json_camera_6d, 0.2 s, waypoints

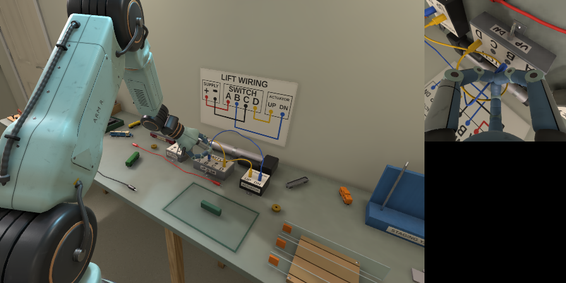R -11 44 848, 70 50 52, -56 -8 83, 0, tips 0 -9 133, 4 3 130, -8 6 134. Base. Camera 1391, 2 -87 -49
{"arm": {"position": [-0.011, 0.044, 0.848], "rotation": [-0.453, 0.865, -0.218, -0.557, -0.084, 0.826], "gripper": 0.000, "thumb": [0.000, -0.009, 0.133], "index": [0.004, 0.003, 0.130], "middle": [-0.008, 0.006, 0.134]}, "base": [0.000, 0.000, 0.000]}

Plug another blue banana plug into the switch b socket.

{"arm": {"position": [-0.011, 0.049, 0.852], "rotation": [-0.451, 0.865, -0.219, -0.557, -0.082, 0.826], "gripper": 0.000, "thumb": [0.000, 0.002, 0.125], "index": [-0.006, -0.003, 0.122], "middle": [0.006, -0.003, 0.122]}, "base": [0.000, 0.000, 0.000]}
